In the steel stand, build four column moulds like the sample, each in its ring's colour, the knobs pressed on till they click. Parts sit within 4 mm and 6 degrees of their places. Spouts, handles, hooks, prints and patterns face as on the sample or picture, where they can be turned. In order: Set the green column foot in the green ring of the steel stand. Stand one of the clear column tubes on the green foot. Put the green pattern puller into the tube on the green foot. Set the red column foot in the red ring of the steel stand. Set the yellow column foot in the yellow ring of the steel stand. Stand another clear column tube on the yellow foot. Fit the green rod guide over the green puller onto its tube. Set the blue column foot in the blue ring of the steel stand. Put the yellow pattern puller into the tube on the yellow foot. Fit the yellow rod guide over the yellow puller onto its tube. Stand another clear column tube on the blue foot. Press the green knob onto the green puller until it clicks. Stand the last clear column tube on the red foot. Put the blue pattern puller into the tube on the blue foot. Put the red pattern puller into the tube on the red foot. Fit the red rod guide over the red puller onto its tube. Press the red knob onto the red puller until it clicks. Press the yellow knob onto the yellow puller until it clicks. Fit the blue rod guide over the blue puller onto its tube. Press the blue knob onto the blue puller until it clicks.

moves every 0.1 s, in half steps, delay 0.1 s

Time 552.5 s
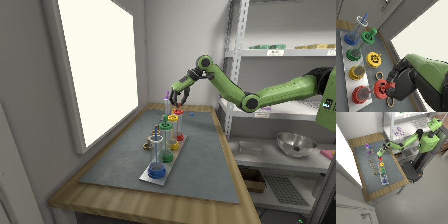C519 R513550430491597522407499464015t512529624i523557625m504562625r489543556e596547429

Rt501490500i500515500m500512500r500498504
Rt502492500m502509500r501497506
R500498500t502495500m503506500r501498507
Rt502499500i500503501r500499506
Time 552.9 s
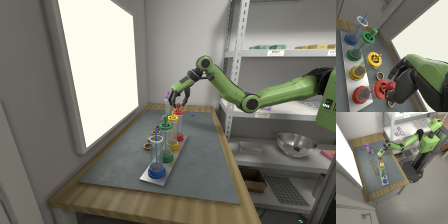C519 R513551430491597522407499464035t514521624i523571625m505572625r490541561e596547429

Rr500500504
R500498502r500500503
R499492504500502500500
R499478504m501500500
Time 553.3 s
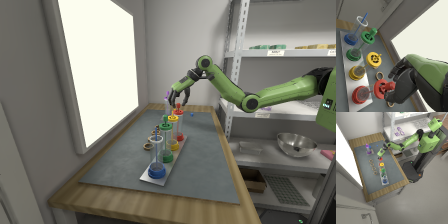C519 R513550431491597522407499464036t515521624i523572626m506572625r490540566e596546430

R500462502500502500500
R500446500501502504500
R500440500501500506500
R502462500501500504500
